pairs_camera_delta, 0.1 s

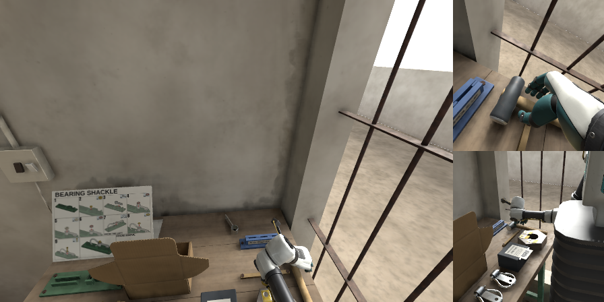R 276 449 751, -2 73 68, 100 -5 8, 42, tips 15 20 124, 21 76 125, 4 78 125, -13 78 122, -28 80 109. Base. Camera 789, 0 -88 -47

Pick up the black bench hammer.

position x=+0 y=+16 z=+11 rotation rx=+0.1 ry=+0.1 rz=+0.1 grip=+2 thumb thumb_x=+0 thumb_y=-4 thumb_z=+0 index index_x=+0 index_y=+1 index_z=+0 middle middle_x=+0 middle_y=-1 middle_z=+0 ring ring_x=+0 ring_y=+0 ring_z=+0 little little_x=+0 little_y=+0 little_z=+0 | base forward=+0 left=+0 turn_left=+0.0
